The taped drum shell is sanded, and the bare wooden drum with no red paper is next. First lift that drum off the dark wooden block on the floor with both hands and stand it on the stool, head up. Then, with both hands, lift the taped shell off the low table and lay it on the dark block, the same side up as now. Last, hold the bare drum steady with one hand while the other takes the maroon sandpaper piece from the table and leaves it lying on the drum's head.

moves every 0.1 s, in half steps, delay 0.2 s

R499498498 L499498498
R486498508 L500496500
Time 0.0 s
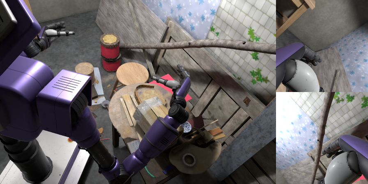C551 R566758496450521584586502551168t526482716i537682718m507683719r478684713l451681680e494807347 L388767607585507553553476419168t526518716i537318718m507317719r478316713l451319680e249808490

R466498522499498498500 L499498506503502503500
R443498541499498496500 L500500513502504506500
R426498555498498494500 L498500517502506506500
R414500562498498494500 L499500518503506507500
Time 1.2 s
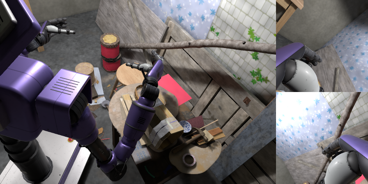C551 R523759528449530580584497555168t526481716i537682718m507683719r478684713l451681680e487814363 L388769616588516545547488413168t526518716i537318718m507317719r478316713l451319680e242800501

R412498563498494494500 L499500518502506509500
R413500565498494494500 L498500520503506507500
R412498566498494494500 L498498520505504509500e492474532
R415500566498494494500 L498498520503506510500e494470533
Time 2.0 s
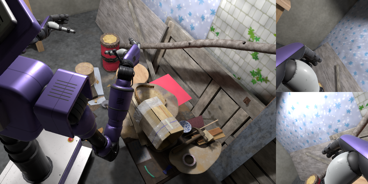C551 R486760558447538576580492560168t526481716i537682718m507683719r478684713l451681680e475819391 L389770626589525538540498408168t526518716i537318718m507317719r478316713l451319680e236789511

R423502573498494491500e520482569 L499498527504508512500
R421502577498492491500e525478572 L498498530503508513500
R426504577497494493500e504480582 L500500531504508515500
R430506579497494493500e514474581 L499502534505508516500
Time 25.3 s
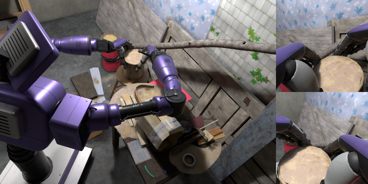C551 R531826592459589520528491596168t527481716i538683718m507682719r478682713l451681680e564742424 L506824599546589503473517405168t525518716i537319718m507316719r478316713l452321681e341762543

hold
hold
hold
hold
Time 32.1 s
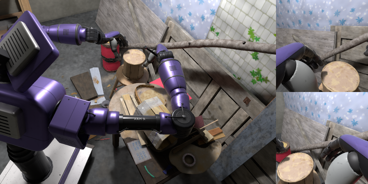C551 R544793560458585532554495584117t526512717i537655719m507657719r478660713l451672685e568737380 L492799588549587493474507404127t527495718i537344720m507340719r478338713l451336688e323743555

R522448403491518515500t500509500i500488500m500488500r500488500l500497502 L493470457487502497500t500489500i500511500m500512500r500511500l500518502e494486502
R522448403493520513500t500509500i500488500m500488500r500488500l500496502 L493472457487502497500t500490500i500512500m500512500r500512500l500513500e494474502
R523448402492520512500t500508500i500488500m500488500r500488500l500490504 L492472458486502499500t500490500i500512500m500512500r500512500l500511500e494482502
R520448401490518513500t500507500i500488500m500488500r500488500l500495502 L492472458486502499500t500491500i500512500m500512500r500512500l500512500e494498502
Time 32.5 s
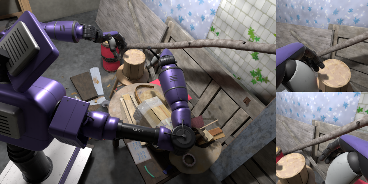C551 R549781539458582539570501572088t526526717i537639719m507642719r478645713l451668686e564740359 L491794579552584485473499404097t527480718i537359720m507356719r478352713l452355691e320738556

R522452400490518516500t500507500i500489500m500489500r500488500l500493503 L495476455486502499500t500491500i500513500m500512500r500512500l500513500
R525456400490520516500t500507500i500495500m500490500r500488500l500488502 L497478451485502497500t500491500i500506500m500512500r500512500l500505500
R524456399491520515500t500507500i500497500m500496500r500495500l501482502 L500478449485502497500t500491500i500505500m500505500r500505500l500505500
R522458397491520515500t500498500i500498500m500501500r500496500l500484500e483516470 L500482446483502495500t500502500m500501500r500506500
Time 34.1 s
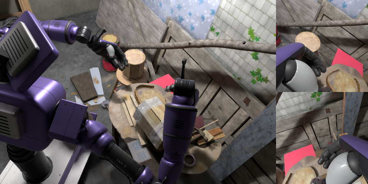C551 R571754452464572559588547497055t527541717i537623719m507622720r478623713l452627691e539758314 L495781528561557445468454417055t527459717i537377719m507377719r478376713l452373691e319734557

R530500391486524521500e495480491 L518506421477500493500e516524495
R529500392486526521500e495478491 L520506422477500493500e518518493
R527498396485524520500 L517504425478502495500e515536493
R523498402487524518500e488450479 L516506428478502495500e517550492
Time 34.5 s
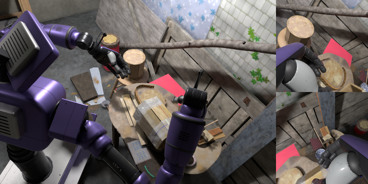C551 R578754428465571561577559476055t527541717i537623719m507623719r478623713l452627691e533759307 L500782510563542435465441427055t527459717i537377719m507377719r478376713l452373691e322737556

R525508403487524518500e474432465 L520508422478500495500
R525522400485526520500e465426459 L523508414479500494500
R520548417486522521500e460426460 L530512409481500495500
R513574440491518520500e470446473 L535518413483500495500
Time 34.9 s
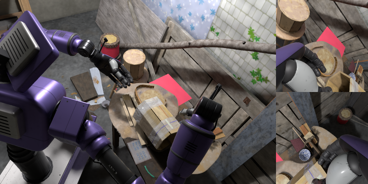C551 R584755404466570562558568455055t527541717i537623719m507623719r478623713l452627691e523749296 L505782491564526428461430440055t527459717i537377719m507377719r478376713l452373691e328746553

R503594469494512518500e478454482 L535516423489500496500
R497602493494506515500e476432483 L534516437
R492592506495504509500e492438496 L526516453
R493574508494502505500 L521512465
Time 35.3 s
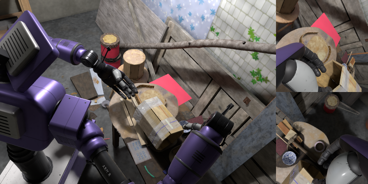C551 R586772393461567563540574446055t527541717i537623719m507623719r478623713l452627691e513738289 L512785473564515425458425449055t527459717i537377719m507377719r478376713l452373691e338753547

R495544504496502501500 L511506476
R497516503
hold
R499496498
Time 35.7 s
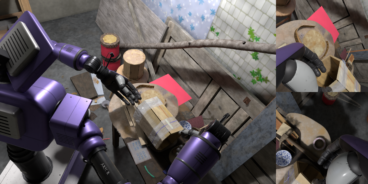C551 R585786395457565563535576445055t527541717i537623719m507623719r478623713l452627691e512736288 L517788466565516425458425448055t527459717i537377719m507377719r478376713l452373691e342754544

hold
hold
hold
R500500500
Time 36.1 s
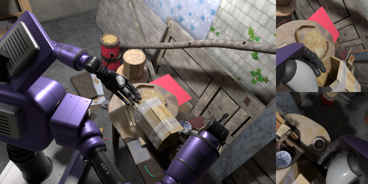C551 R585786395459567562536574444055t527541717i537623719m507623719r478623713l452627691e512736288 L516787467565516425459425448055t527459717i537377719m507377719r478376713l452373691e342754544

hold
hold
hold
R487498516 L509498482
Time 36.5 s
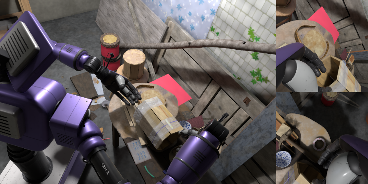C551 R585786395459567562536574444055t527541717i537623719m507623719r478623713l452627691e512736288 L516787467565516425459425448055t527459717i537377719m507377719r478376713l452373691e342754544

R475498533 L520498468502500499500
R471498541 L527498457
R469498541502502499500e529502520 L527498457502500499500
R470498542 L524498457
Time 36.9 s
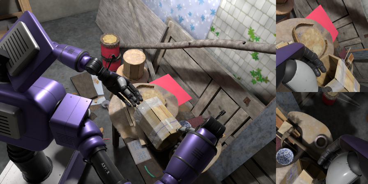C551 R581786400459567562536574443055t527541717i537623719m507623719r478623713l452627691e512735288 L520787463564516425458426448055t527459717i537377719m507377719r478376713l452373691e345754542

R471498541t500503500i500496500m500496500r500496500l500496500 L524498457t500497500i500504500m500504500r500505500l500504500
R471498541501498502500t500504500r500495500l500495500 L524498457t500496500m500505500r500506500l500505500e530506476
R475498536t500504500i500495500m500496500r500495500l500495500 L522498464500498500500i500504500m500505500r500506500l500505500e525504480
R485498520t500504500i500495500m500496500r500496500l500496500 L511498476t499497500i500504500m500505500r500504500l500504500
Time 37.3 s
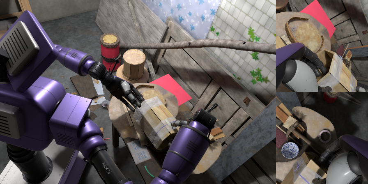C551 R574786411461568562536574443049t527544717i537620719m507620719r478620713l452624691e515735290 L526788453564516425457426448050t527456717i537380719m507380719r478380713l452376691e354754535

L502496490t499497500i500504500m500503500l500499500
Rt500501500i500499500m500500501l500499500 Lt500497500l500499500
Rt500505499i500498499m500499500r500495500 Lt500497500m500501500r500505500l500501500
R497498500l500499500 Lt501488498i500506499m500504499r500506500l500501500
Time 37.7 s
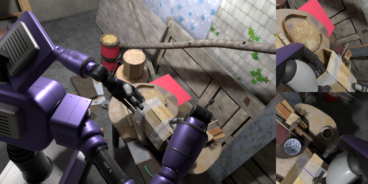C551 R572786414460568562537574443042t527547717i537615719m507616719r478616713l452622691e516735291 L528788451564516425458426448042t526453717i537385719m507385719r478384713l452377691e356754533

Lt502479494i499511497m500507498
Lt502475493i499514497m500508498r500503500l500502500
Rl500499500 Lt501482494i500510497m500507498r500504499
Lt501487496r500505498
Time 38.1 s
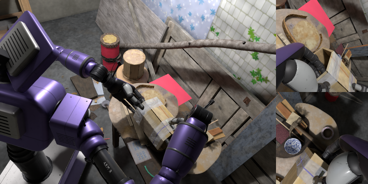C551 R572786414459567562536574444037t527551717i537614718m507615719r478611713l452623691e516736291 L528787451564517425458426447017t528436714i536396717m507391717r478389713l452377691e356754533

Ri500499500 Lt501487496i500504499m500504499
Rm500499500r500499500 Lm500502500
Lt501486496m500502500r500504499l501502500
Rt500501500 Li500504499m500502500
Lt501485496i500505499
Ri500499500 Lm500502500
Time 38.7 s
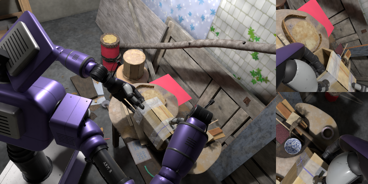C551 R572786414459567562536574444036t527552717i537613718m507615719r478611713l452623691e516736291 L528787450564517425457427447009t528434714i536400716m507398716r478389713l451377691e356754533

Rm500499500 Lt501485495i500506498r500505498
Rt499501500 Lt501484495i500507498m500502500
Rr500499500
Rt500502500i500499500
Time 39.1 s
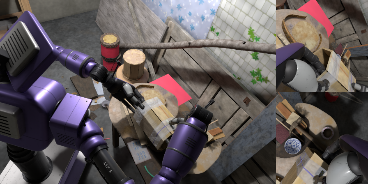C551 R572786414459567562536574444035t527552717i537612718m507614719r478611713l452623691e516736291 L528787451564516425457427447008t528434714i537400717m507400716r478389713l452377691e356754533

Rt500502500 Lt501483495i499508498m500501500
hold
Ri500498500m500499500r500499500 Lm500501500
Lt501482494i500509497m500502500
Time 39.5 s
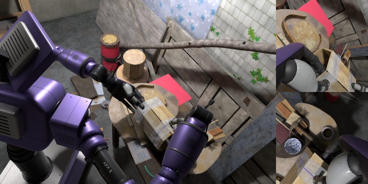C551 R572786414459567562536574444034t527553717i537612719m507614719r478610713l452623691e516736291 L528787451564516425457427447007t528434715i536400717m507401716r478389713l452377691e356754533

hold
Rt500502500m500499500r500499500
Ri500498500 Ll500502500
R497496500 L501498492
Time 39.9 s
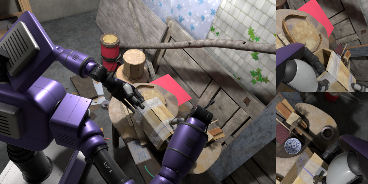C551 R572786414459567562536574444033t527553717i537612719m507613719r478609713l452623691e516736291 L528787451564516425457427447006t528434715i536400717m507403716r478389713l452377691e355754534

R496482501t500503499i500497500m500499500r500499500 L498484494t501481494
R490464503t500503499i500496499 L492466496i499510497
R482448507t500504499m500499500 L486448499i499512497e489480512
R479444509i500494499m500499500e524464520 L481440502i499516495m500503499r501503499l500502500e484474515
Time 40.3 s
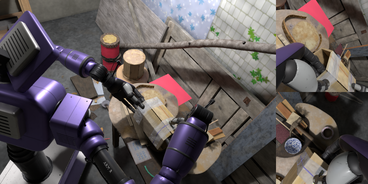C551 R572784414459567562536575444032t527555717i537614720m507612719r478608713l452623691e516735291 L527786451565516425458426447005t528432715i537398718m507402717r478389713l451378691e355754534

R479446512t500504499e519446521 L479442506i500518494m500505499e481474518
R477448513t500504499i500494499m500499499r500499499e522456521 L478444510i500520493e481462521
R477452513t500504499m500498499r500498499e526472523 L478448510i500519494r500501500l500502500e475448523
R480460511t500504499i500494498e522466521 L481454508e479462519
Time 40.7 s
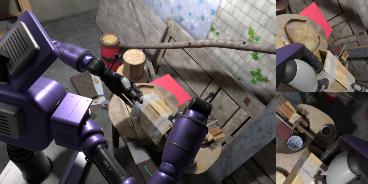C551 R568773416460568562536574443027t527558716i537611719m507611719r478608713l452623691e517729292 L523775453565516426459426448005t528429714i536396719m507401718r479392712l452380691e353747536

R488472504t500505499e518472519 L487472503e484490513
Rt500506499m500499500l500499500 L494488499e492508506
Rt500507499i500495499m500499500 Le494516505
Rt500507498i500494499m500498500
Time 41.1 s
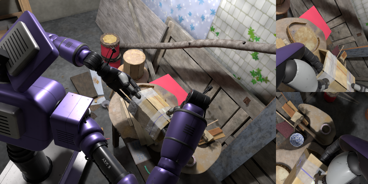C551 R564766419460567562536574443024t528559716i537609719m507609718r478608713l452622691e517723293 L520768455565516426459425448004t529430714i537396720m507401718r479393712l452381691e349736539

Rt500508498i499493499
Rt500509498i499491498m500498500r500497499l500498500
R493496511499496498500t500510498i500490498m500498500 L487494503502496499500
R482494535502490499500t500511497 L467490514503490497500
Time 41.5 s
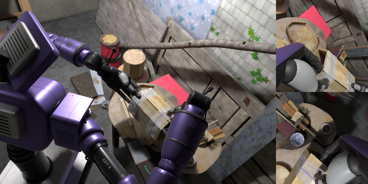C551 R565766419459566563536575444021t528561716i536609719m507607718r478608713l452622691e516723292 L520768455564516425458425448004t529430714i537396720m507402718r479393712l452381691e349737540

R471490562503482497500t500512496i500489497m500497499 L444486530506484495500t498485495i499519493r500501500e449492536
R460488584503476495500t500513496i499488497r500496499 L428482538509478495500e440492541
R456488592505474493500t500514496i499487497l500498499 L425484540507476497500t498484495i499521493m501506498e441500538
R458488585506476495500t500515496m500499500 L432488537506480498500e445522534
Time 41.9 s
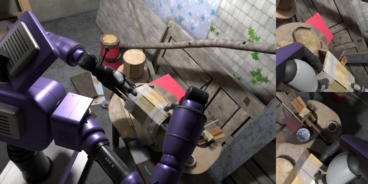C551 R559765431453565559543576451019t528561716i537609719m507604717r478608713l452621691e524724298 L510766462574517435464429440004t529430715i537396720m507402718r479394712l452381691e341734546

R462490580506480498500t500516495i500486496m500499500 L438488535506484498500e453576528
R455492585506480498500t500518495i500485496m500498500r501495498 L436492539506484498500e455620521
R447492594506480495500t500519494 L432494550505482496500i499520493m500504498r500501500l500502500e451628516
R445494594506482495500 L432494552505484493500e443614515
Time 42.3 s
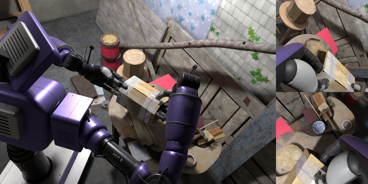C551 R550763448445563554551577461018t527561716i537608720m507603717r478608713l452620691e534725307 L497764471583519448473432432004t529430715i537397720m507402719r479394712l452382691e334739550

R443496592506484495500t501521493i499484495m500498499 L433496554503486495500e436594516
R440498592505486496500 L434498558503488495500e429578517
R436500590505488496500t501522493i499483495 L432500562505490496500e427598508
R434504590505490496500 L432504568505492496500e425622496
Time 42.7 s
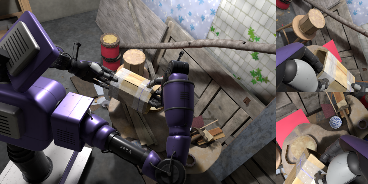C551 R538762469439563548557577472016t528562716i537608720m507600716r479608713l452620691e547727324 L482763484590519460481434427004t529430715i537397720m507402719r479395712l452383691e324760553

R434506587503494497500 L431506571503494497500e413594501
R433508585503496497500 L433506572502494496500e398552513
R430506585505496496500 L431506574503496495500r500501500l500502500e386530518
R430508585503496497500 L428510573503496497500e385524516
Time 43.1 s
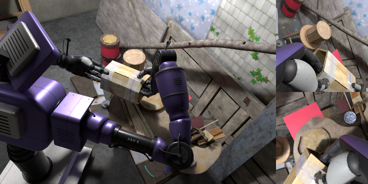C551 R524764488436562545559577477016t528562716i537608720m507600716r479608713l452620690e559731345 L467765500592519466486435425004t529430715i536397720m507402719r479395712l452383691e310778554

R428510586502496496500 L429506575503496497500e393544501
R430510585502496496500 L431506574504496499500t498484494i499521492m501506497e411586476
R429510583503496497500 L429508575504496499500e415590468
R430510585503496497500 L431508577503496497500e403556478
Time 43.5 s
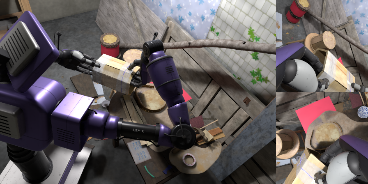C551 R507766510435562543560577480016t528562716i536608720m507600716r479608713l452620690e568738378 L450768519593519469488436424004t529430715i536397720m507402718r479396712l452385691e284789555

R430508585 L432506575505496496500e392526487
R430506585502496496500 L431506574505494496500e392514487
R429508583505496496500 L430506572503494497500e393508486
R430510585505498496500 L429508575503494497500e398504482
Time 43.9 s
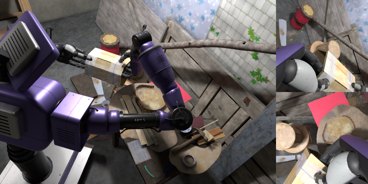C551 R491769529433562541561577483015t528562716i536608720m507600716r479608713l452620691e567744406 L434771537594519472490437423004t529430715i536397720m508402718r479396712l452385691e263795552

R430510585505498496500 L429506575504496499500e400502481
R428508586505498496500e464514624 L429506578504496499500e404500477
R429510583503498495500e457510619 L431508577504496499500e409498473
R431514584e452512613 L432512575504494499500e415498471
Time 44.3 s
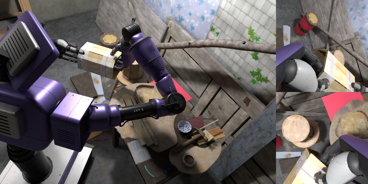C551 R478771546432561540561578486015t528562716i536608720m507600716r479608713l452620690e564747426 L421773552595518475492437423004t529430715i536397720m508402718r479396712l452385691e246795550

R431516584505500496500e450516607 L431514574504494499500e419496470
R431520584505498496500e448516601 L432518575504494499500e426498469
R433524585505498496500t499521493i500482495m500499500e444516596 L432520575504494499500e434498469
R434526584e442516591 L434524574504494499500e439498469
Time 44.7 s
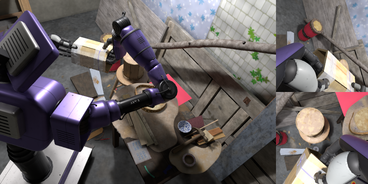C551 R463775565431561538562577488015t528563716i536608720m507600716r479608713l452620691e555749448 L406777569596518478494438422004t529430715i536397720m508402718r479396712l452385691e227793544

R436530580506500495500e438518586 L437528574504494499500e446500469
R438536579e438518579 L438534573504494499500e455502470
R439542580505500493500e437520574 L440540572t497484494i499522492m500505498r500501500l501500500e460502473
R442548578505500493500e434522571 L443544569504494499500e470506475
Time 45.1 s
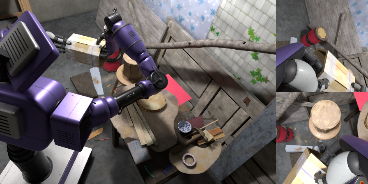C551 R449781583430561536562577491015t528563716i537608720m507600716r479608713l452620690e543751467 L392784586597517481495438421004t529430715i536397720m508402718r479396712l452385691e212791537

R444554576505500496500e435524563 L446552570506494501500e477510478
R450562571505500496500 L449558564506494501500t498485494i500520492m500503498r500501500l499501500e484514480
R453568569 L454564560504494499500e492516483
R459576564505502493500 L460574558503492500500e499522486
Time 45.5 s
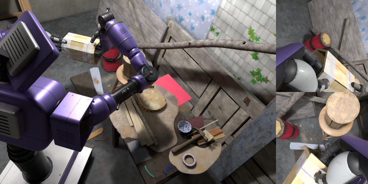C551 R435795603428561534563578493015t528563716i537608720m507600716r479608713l452620691e528756483 L378797604597517483496440420004t528430715i536397719m508402718r479397712l453385691e201790530

R464582560 L464578555e507526489
R472588551505502493500 L472584545504494502500e514532492
R477596544 L477592542e521536494
R483600539 L483596537e526540497
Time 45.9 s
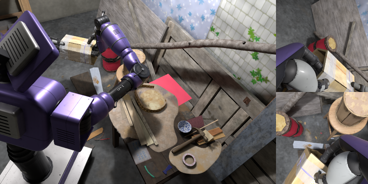C551 R428810616428561533563578494015t528563716i537608720m507600716r479608713l452620691e519761490 L370813615597516485498440420005t529430715i536397719m507402718r479397712l452385691e199793527

R486600537505502493500 L486596534504494502500e532542498
R486602534 L488600530t497484494i499521492m500504498l500501500e534544498
R488602533 L488598530e537546498
R489604527 L490600526501494502500e542548497
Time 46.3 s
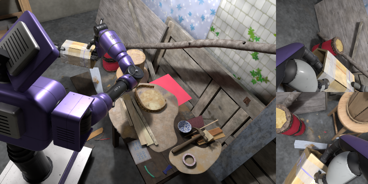C551 R423833625427560532563578496015t528563716i537608720m507600716r479608713l452621690e510770494 L366835624598517486498440420005t529430715i536397719m507402718r479397712l452385691e201799524

R490606523 L492602522e546548496
R494604521 L494602518e549552494
R494606518504504492500 L494604515e553556493
R494610512 L496608511503494503500e556558490
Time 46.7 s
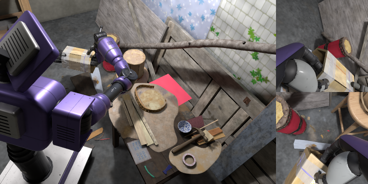C551 R421856632427560532562578497015t528563716i537608720m507600716r479608713l452621690e501779496 L363858630598516486498441420004t528430715i535397719m507402718r479397712l452386691e207808523

R496608508 L499608508e561560487
R498606504t498521493m500498499l499499501 L499604506e567560484
R498608501 L501606502e571558483
R500610497 L502608496e576558482
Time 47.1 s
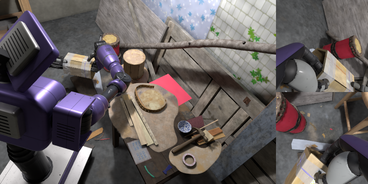C551 R419883635427560532562578498014t528563716i537608720m507600716r479608713l452621691e489791497 L361886634598516487499441419004t528430715i535397719m507402718r479397712l452386691e220823518

R502608493l500498500 L503606495e580554482
R502596490 L505596493e578546486
R504582492 L507582492e574536489
R504562492 L507562492e562526494
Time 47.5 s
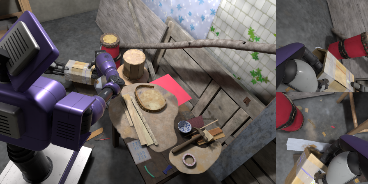C551 R418907635426559532562578498014t528563716i537607720m507599716r479608713l452620691e479800497 L360909634598516487499441419004t528430715i535397719m507402718r479397712l452386691e235834513

R504542492501504492500 L507542492e548516499
R505520493 L506518495e531508503
Le519502505
R505496496 L506494495
